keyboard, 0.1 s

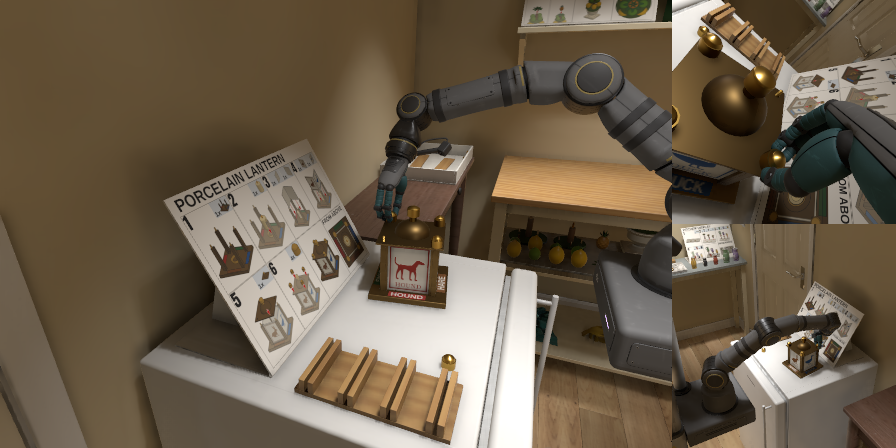R 104 326 794, 0 100 0, -61 0 -79, 16, tips 13 24 104, 17 54 105, 4 53 105. Base. Camera 459, -1 40 92, 100 3 0

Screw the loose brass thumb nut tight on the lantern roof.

> d1 e10 x16 thumb 0 3 -1 index 0 -2 -1 middle 0 -1 0
